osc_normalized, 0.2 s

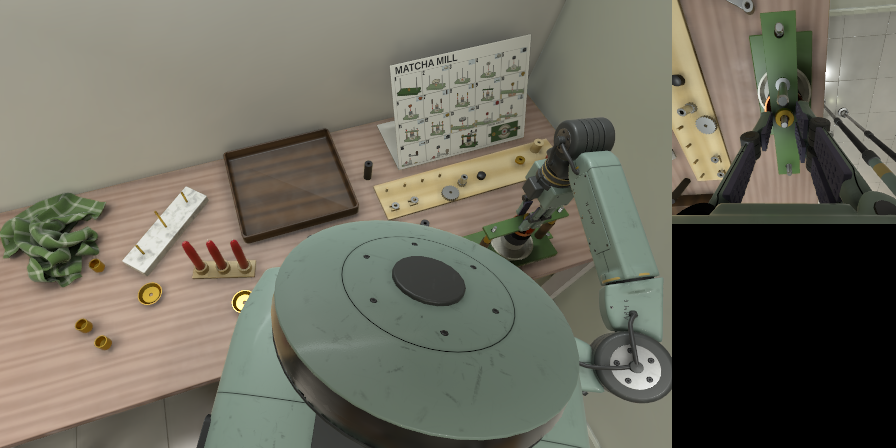R 544 -287 154, -1 0 -100, -93 -37 1, 27. Base. Camera 10 53 941, 50 8 -86, 14 -99 -1

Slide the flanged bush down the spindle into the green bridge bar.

[0.007, -0.021, 0.021, 0.000, 0.000, 0.000, 0.55, 0.000, 0.000, 0.000]
